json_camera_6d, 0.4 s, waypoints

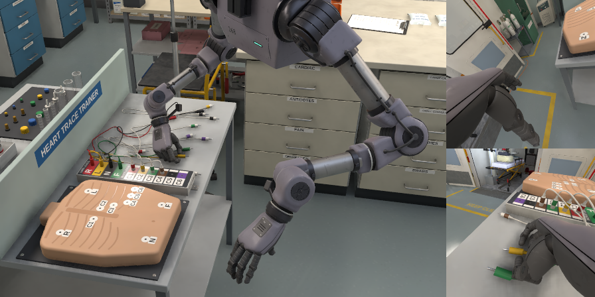R -158 37 1821, 49 72 49, -18 64 -75, 12, tips 16 27 108, 23 65 109, 5 44 74, -11 40 66, -27 38 59. L 70 272 1213, 1 83 56, 83 -31 45, 96, tips 15 12 123, 26 -105 124, 5 -106 125, -16 -106 122, -40 -102 103. Base. Camera 1044, -1 -83 -56
{"right": {"position": [-0.158, 0.037, 1.821], "rotation": [0.852, -0.278, -0.443, -0.182, 0.637, -0.749], "gripper": 0.012, "thumb": [0.016, 0.027, 0.108], "index": [0.023, 0.065, 0.109], "middle": [0.005, 0.044, 0.074], "ring": [-0.011, 0.040, 0.066], "little": [-0.027, 0.038, 0.059]}, "left": {"position": [0.070, 0.272, 1.213], "rotation": [-0.550, -0.463, 0.695, 0.835, -0.312, 0.453], "gripper": 0.096, "thumb": [0.015, 0.012, 0.123], "index": [0.026, -0.105, 0.124], "middle": [0.005, -0.106, 0.125], "ring": [-0.016, -0.106, 0.122], "little": [-0.040, -0.102, 0.103]}, "base": [0.000, 0.000, 0.000]}

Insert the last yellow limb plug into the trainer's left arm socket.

{"right": {"position": [-0.157, 0.038, 1.823], "rotation": [0.853, -0.276, -0.444, -0.182, 0.638, -0.748], "gripper": 0.005, "thumb": [0.016, 0.032, 0.108], "index": [0.023, 0.061, 0.110], "middle": [0.005, 0.044, 0.074], "ring": [-0.011, 0.040, 0.066], "little": [-0.028, 0.038, 0.059]}, "left": {"position": [0.070, 0.272, 1.213], "rotation": [-0.550, -0.463, 0.695, 0.835, -0.312, 0.453], "gripper": 0.096, "thumb": [0.015, 0.012, 0.123], "index": [0.026, -0.105, 0.124], "middle": [0.005, -0.106, 0.125], "ring": [-0.016, -0.106, 0.122], "little": [-0.040, -0.102, 0.103]}, "base": [0.000, 0.000, 0.000]}
